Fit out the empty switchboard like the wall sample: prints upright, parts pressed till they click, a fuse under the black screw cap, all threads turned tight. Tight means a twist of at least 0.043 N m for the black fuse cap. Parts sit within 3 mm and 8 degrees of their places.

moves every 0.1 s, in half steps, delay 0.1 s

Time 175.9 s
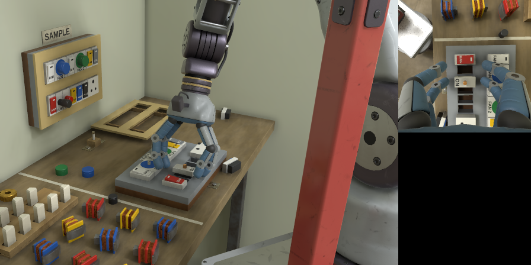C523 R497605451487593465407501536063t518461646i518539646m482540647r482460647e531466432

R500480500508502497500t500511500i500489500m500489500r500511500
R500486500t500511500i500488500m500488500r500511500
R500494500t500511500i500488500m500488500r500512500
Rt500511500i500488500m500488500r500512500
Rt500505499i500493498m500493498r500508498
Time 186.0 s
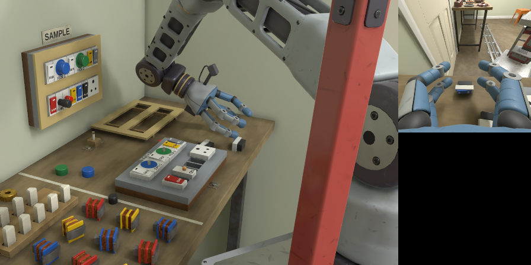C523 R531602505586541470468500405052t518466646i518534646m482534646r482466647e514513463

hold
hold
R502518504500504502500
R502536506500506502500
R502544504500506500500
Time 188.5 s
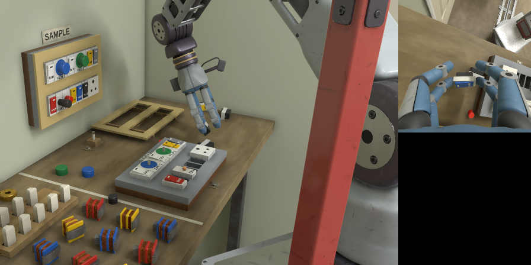C523 R511605509536591479497478402040t518472646i518528647m482529647r482471647e523493457

R442512508526482554500
R450516508525486544500
R468518504518492529500r500503499
R484518503511496513500m500497499
R494512500
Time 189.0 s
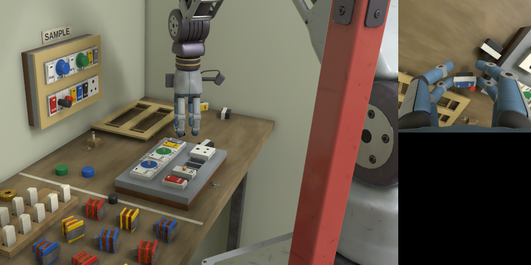C523 R498610511501600499514499401040t518472646i518528647m482530647r482471646e528482451

hold
Rr500503500
Rm500496500
R502502500
R504510500
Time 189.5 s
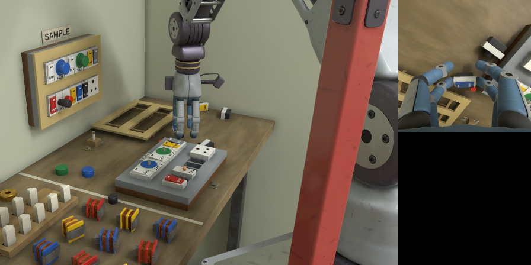C523 R498611511501600500515500401040t518472646i518528647m482529646r482471647e528482451

R504518502
R506520502r500504499
R508514501t500498500i500502500m500498500r500502499
R510508501t500494500i500505500m500502500r500498499
R510506501t500494500i500506500m500504500r500496500
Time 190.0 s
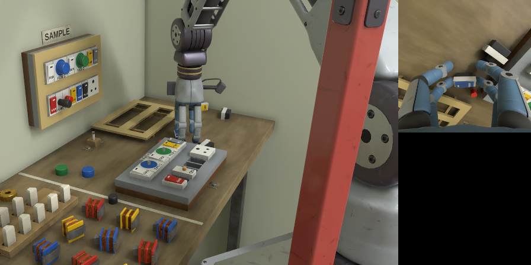C523 R499614512501600500515500401042t518471646i518529647m482529647r482471646e528484452

Rm500505499r500496500
hold
Rm500502500r500498500
R500500498500500498500
R496496498503500480500
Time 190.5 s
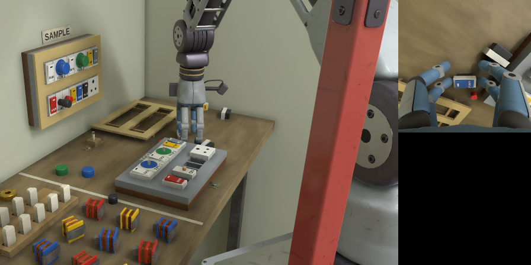C523 R500615512501600500515500401052t518466646i518534647m482534646r482466646e529484453

R490492499505500458500t500501500i500498500m500498500r500501500
R486490499506500445500t500505500i500495500m500495500r500505500
R488490499506500447500
R492494501506500466500t500505500i500495500m500495500r500505500
Rt500505500i500495500m500495500r500504500
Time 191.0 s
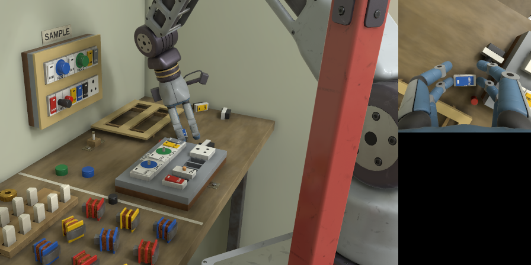C523 R499613511536593505515499401044t518470646i518530647m482530647r482470646e517490451

Rt500505500i500495500m500499500r500500501
R500498498t500504499i500494498m500493498r500507498
R500486498t500514495i500477492m500475492r500525492
R500472498t500525489i500464482m500460481r500541481
R501454490502494498500t500524489i500467482m500457479r500543479
